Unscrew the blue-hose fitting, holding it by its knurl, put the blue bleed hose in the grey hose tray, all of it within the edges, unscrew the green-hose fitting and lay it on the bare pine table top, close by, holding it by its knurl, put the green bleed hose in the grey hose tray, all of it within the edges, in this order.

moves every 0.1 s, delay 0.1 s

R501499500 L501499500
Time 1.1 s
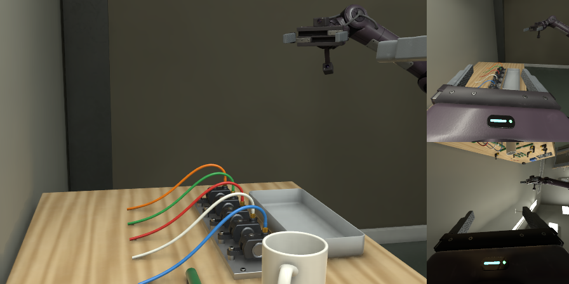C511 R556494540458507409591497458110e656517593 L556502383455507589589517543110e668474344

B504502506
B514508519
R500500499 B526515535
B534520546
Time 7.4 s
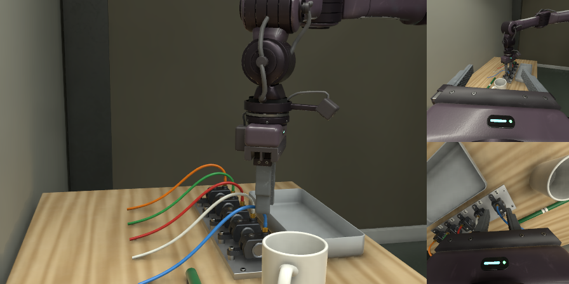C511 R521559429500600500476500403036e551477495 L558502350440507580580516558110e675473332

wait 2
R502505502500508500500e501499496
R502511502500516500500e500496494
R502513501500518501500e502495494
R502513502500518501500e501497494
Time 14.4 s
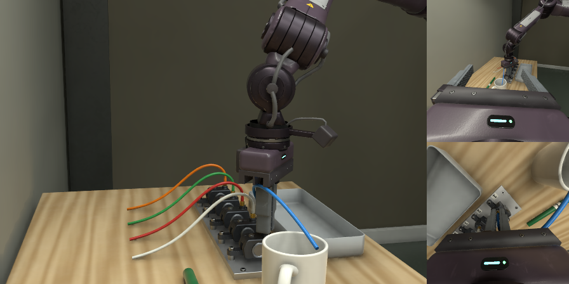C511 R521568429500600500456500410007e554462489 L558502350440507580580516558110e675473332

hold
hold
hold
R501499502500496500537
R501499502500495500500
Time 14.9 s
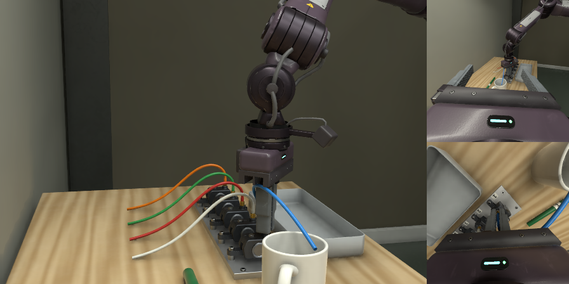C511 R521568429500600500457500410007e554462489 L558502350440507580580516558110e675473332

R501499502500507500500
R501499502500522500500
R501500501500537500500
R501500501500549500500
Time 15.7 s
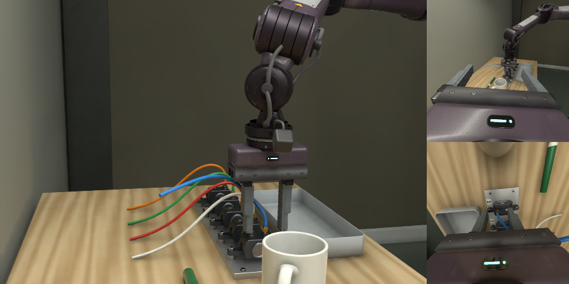C511 R521568429500600500400500490044e552470492 L558502350440507580580516558110e674473332

R502500502500554500460e499506498
R501499501500551500460
R501499501500535500500
R501500502500515500465
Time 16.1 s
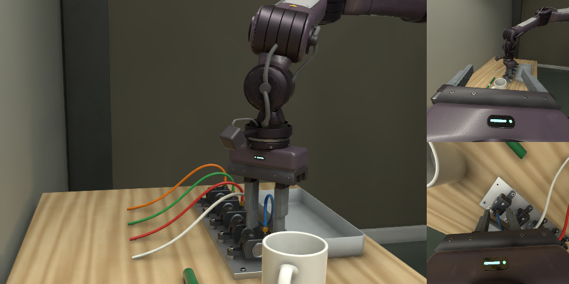C511 R521568429500600500422500563028e552475493 L558502350440507580580516558110e675473332

R501499501500494501500
R501499502500477500500
R501499502500462500500
R501499501500451500500
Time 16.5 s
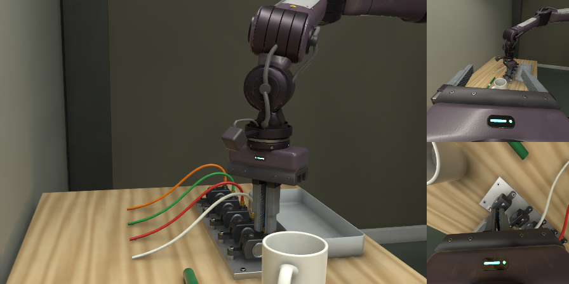C511 R521568429500600500413500548007e552475493 L558502350440507580580516558110e675473332

R501499501500446500500e502486493
R501499501500446500500
R501499501500446500500
R501499501500446500500
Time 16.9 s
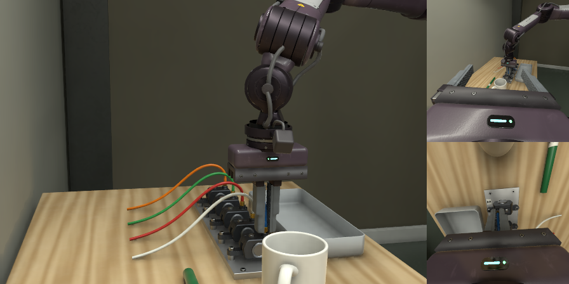C511 R521568429500600500405500469007e552469491 L558502350440507580580516558110e674473332

R501499501500446500500e505485491
R502499502500449500537
R502499502500465500500e502497496
R502499502500485500500
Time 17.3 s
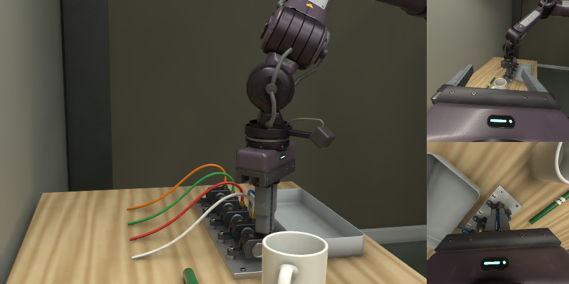C511 R521568429500600500454500411007e554463489 L558502350440507580580516558110e674473332

R502499502500506500500e498511501
R502499502500523500500
R500500502500538500500
R500500501500549500500
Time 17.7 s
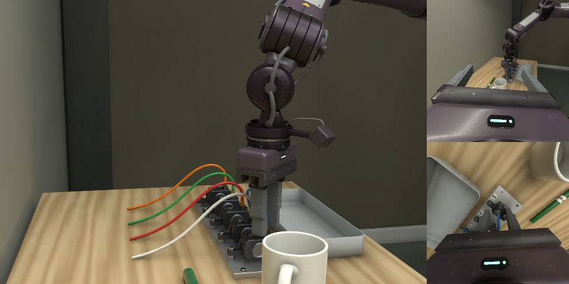C511 R521568429500600500440500420042e553466490 L558502350440507580580516558110e675473332

R501500501500554500500e498511501
R501499502500554500500
R501499502500554500500
R501500502500554500460e500510498
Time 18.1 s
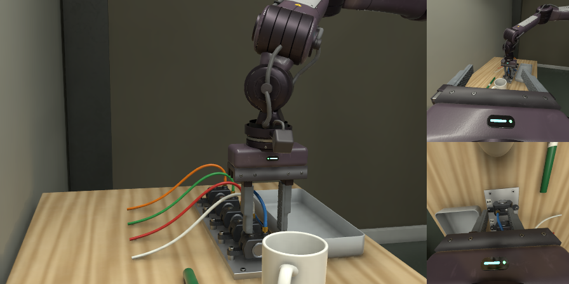C511 R521568429500600500401500490044e552471492 L558502350440507580580516558110e674473332

R501499502500554500460e500503497
R501499501500551501460
R501499501500535500500e500502496
R501499502500515500500
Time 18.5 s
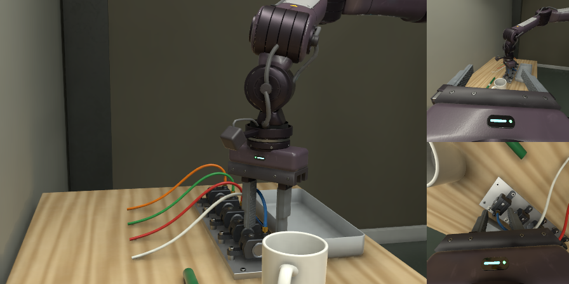C511 R521568429500600500422499562040e552474493 L558502350440507580580516558110e674473332

R501499501500495500467
R502499501499478500500
R501499501499462500500e502490495
R501499501500451500500
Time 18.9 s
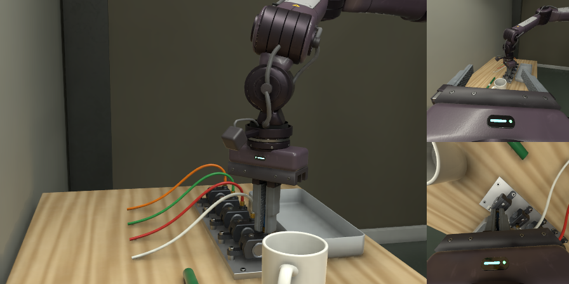C511 R521568429500600500413500549007e552473493 L558502350440507580580516558110e675473332

R501498501500447500500
R501498501500445500500
R501498501500445500500
R501498501500446501500
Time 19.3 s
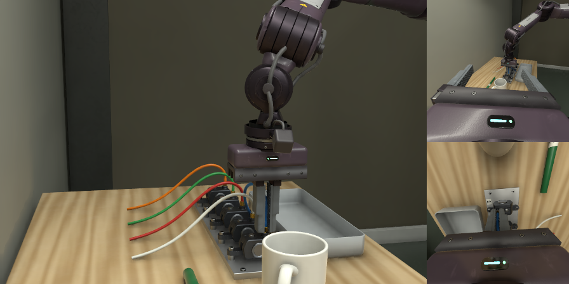C511 R521568429500600500405500469007e553467491 L558502350440507580580516558110e674473332

R502498502500446501500
R502497502500450500500e502496496
R502497502500469500500
R502497502500490500500
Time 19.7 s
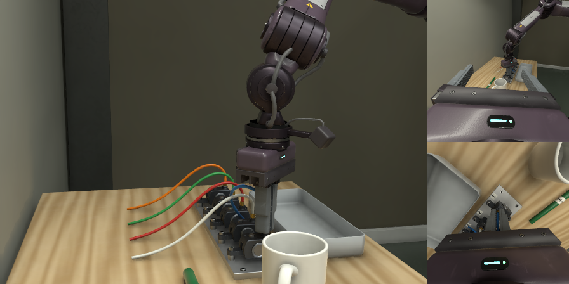C511 R521568429500600500453500412007e554463489 L558502350440507580580516558110e675473332

hold
hold
hold
hold
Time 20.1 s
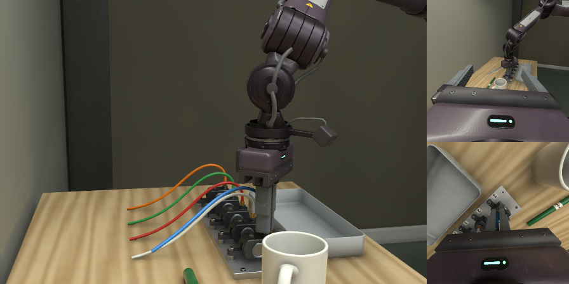C511 R521568429499600500456500410007e554462489 L558502350440507580580516558110e675473332

hold
hold
hold
hold
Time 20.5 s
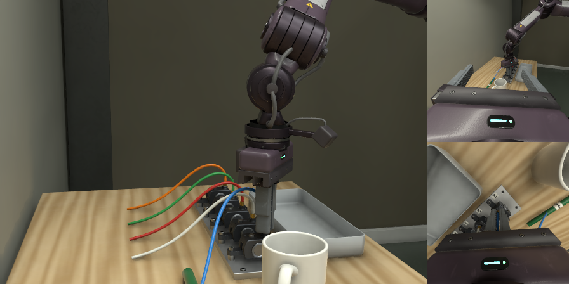C511 R521568429499600500456500410007e554462489 L558502350440507580580516558110e675473332

hold
hold
hold
hold
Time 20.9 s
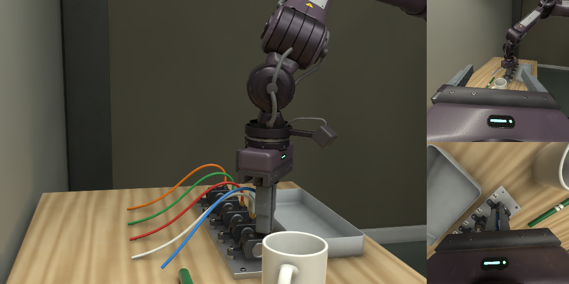C511 R521568429499600500456500410007e554462489 L558502350440507580580516558110e675473332

hold
hold
hold
hold
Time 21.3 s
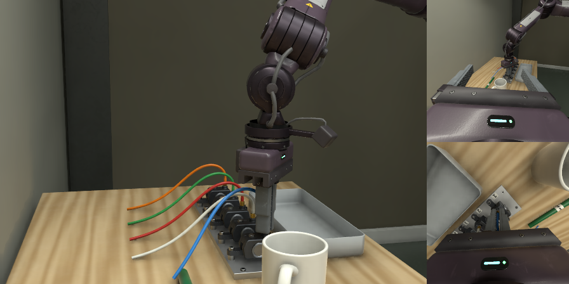C511 R521568429499600500456500410007e554462489 L558502350440507580580516558110e675473332

hold
hold
hold
hold
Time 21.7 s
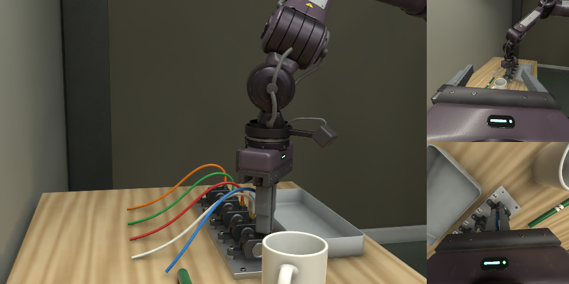C511 R521568429499600500456500410007e554462489 L558502350440507580580516558110e675473332

hold
hold
hold
hold
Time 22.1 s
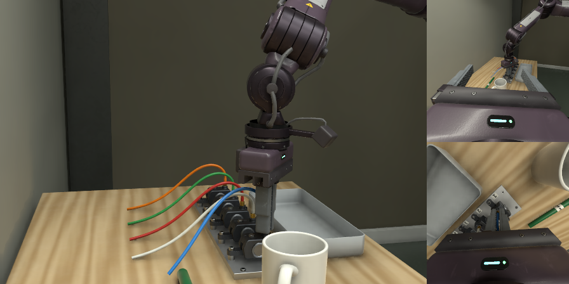C511 R521568429499600500456500410007e554462489 L558502350440507580580516558110e675473332

hold
hold
hold
hold
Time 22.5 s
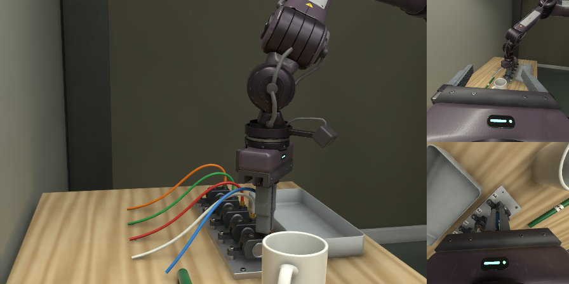C511 R521568429499600500456500410007e554462489 L558502350440507580580516558110e675473332

hold
hold
hold
hold
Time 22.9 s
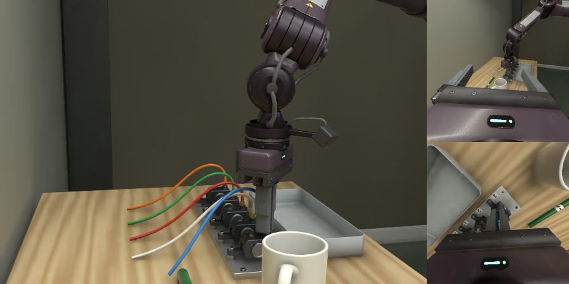C511 R521568429499600500456500410007e554462489 L558502350440507580580516558110e675473332

hold
hold
hold
hold
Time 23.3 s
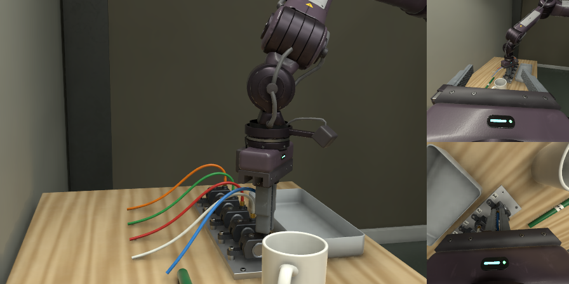C511 R521568429499600500456500410007e554462489 L558502350440507580580516558110e675473332

hold
hold
R502498502500497500538
R502499502500495500500
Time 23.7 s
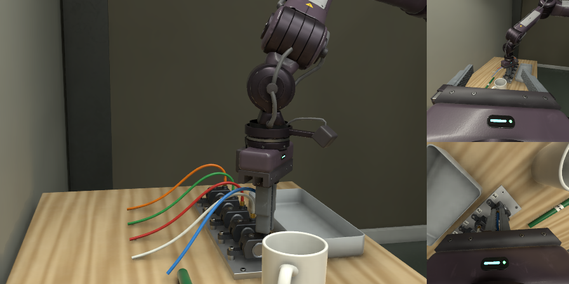C511 R521568429499600500457500410007e554462489 L558502350440507580580516558110e675473332

R502499502500507500500
R502499502500523500500
R501499502500539500500
R500500502500550499500
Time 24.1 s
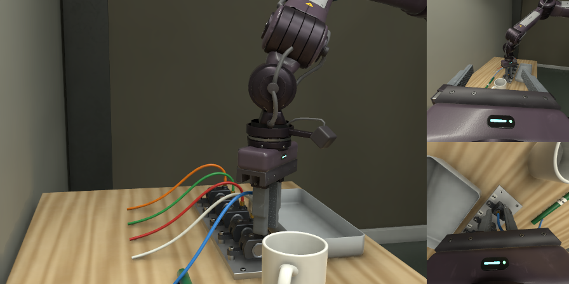C511 R522568429499600500440500420034e553464490 L558502350440507580580516558110e675473332

R500500502500554500500
R501499502500554500500
R501499501500554500500e499513499
R501499501500554500460
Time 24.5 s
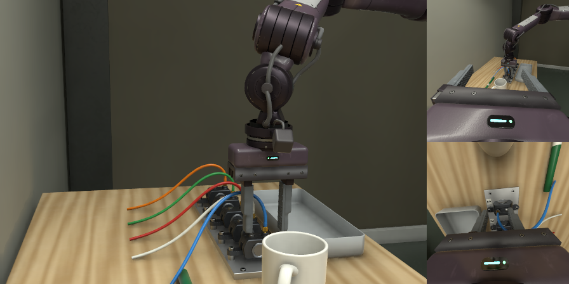C511 R521568429500600500400500490045e552471492 L558502350440507580580516558110e674473332

R502499501500554500460e500506497
R501500502500550500460
R501499501499534501460
R501500502500515500472
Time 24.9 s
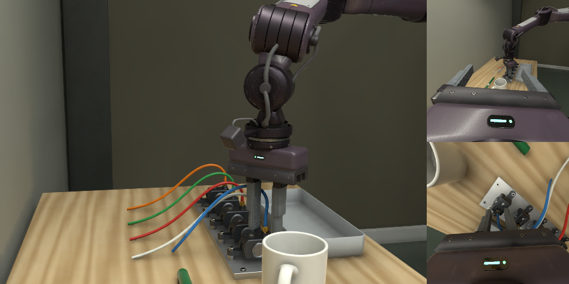C511 R521568429500600500422500562020e552474492 L558502350440507580580516558110e675473332

R501499502500495500500
R501499501500478500500
R501499501500462500500
R501499501500451500500
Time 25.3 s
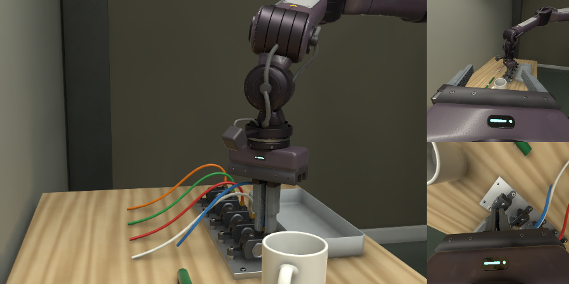C511 R521568429500600501413500549007e552474493 L558502350440507580580516558110e675473332

R501499501500446500500
R501499501500446500500
R501499501500446500500e504486491
R501499501500446500500
